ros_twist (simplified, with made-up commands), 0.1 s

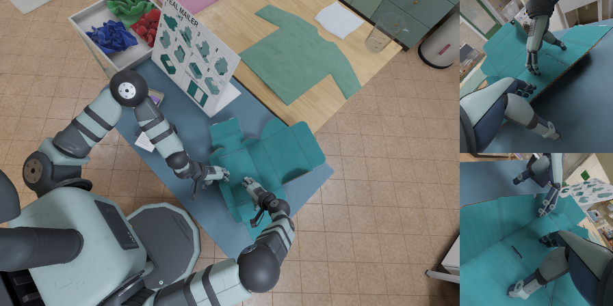R 509 -134 868, -8 2 -100, 15 99 0, 81, tips 17 -17 100, 13 93 101, 1 98 98, -11 99 97. L 428 -21 895, -10 -18 -98, -96 27 5, 81, tips 13 10 103, 18 -89 104, 4 -90 105, -11 -90 102. Base. Camera 309 -179 1814, 25 23 -94, 79 -61 6

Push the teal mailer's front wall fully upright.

right_twist: {linear: {x: 0.016, y: -0.003, z: 0.020}, angular: {x: 0.15, y: -0.03, z: -0.04}}
right_gripper: {position: 0.081}
right_thumb: {thumb_x: 0.002, thumb_y: -0.018, thumb_z: -0.001}
right_index: {index_x: 0.000, index_y: 0.000, index_z: 0.000}
right_middle: {middle_x: 0.000, middle_y: 0.000, middle_z: 0.000}
right_ring: {ring_x: 0.000, ring_y: 0.000, ring_z: 0.000}
left_twist: {linear: {x: 0.039, y: 0.071, z: -0.012}, angular: {x: 0.00, y: 0.00, z: -0.11}}
left_gripper: {position: 0.081}
left_thumb: {thumb_x: 0.000, thumb_y: 0.000, thumb_z: 0.000}
left_index: {index_x: 0.000, index_y: 0.000, index_z: 0.000}
left_middle: {middle_x: 0.000, middle_y: 0.000, middle_z: 0.000}
left_ring: {ring_x: 0.000, ring_y: 0.000, ring_z: 0.000}
cmd_vel: {linear: {x: 0.000, y: 0.000}, angular: {z: 0.00}}
